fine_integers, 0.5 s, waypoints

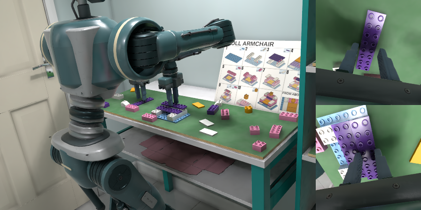R 386 -2 68, 0 0 -100, 100 -1 0, 24. L 413 240 44, 0 1 -100, -10 -100 -1, 38. Base. Camera -535 -880 531, 64 68 -35, 69 -71 -12
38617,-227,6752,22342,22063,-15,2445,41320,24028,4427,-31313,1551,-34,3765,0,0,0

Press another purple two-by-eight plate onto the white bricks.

38403,-200,6035,22346,22033,-9,47,41301,24007,4418,-31289,1567,-31,3765,61,48,-1
